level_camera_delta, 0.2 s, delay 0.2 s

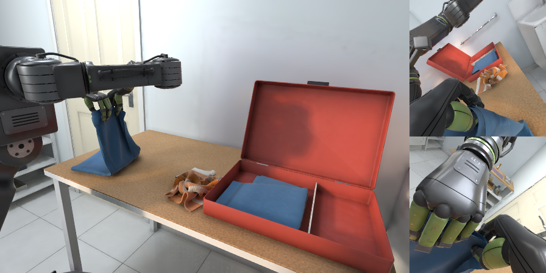R -384 265 1040, -3 100 0, -89 -3 45, 0, tips 17 46 121, 22 61 126, 3 58 124, -12 54 121, -27 56 109. L -410 263 940, 27 96 -8, -93 28 25, 0, tips 14 -47 121, 21 -59 126, 4 -57 125, -13 -52 122, -27 -53 109. Base. Camera 501, 1 33 95, 100 -4 0

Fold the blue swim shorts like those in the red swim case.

R444523517499499494500t501519491i498482493m501494497r500501500 L445524519499499497500t504480490i499518493m501508496r500500500l500500500 B500500500
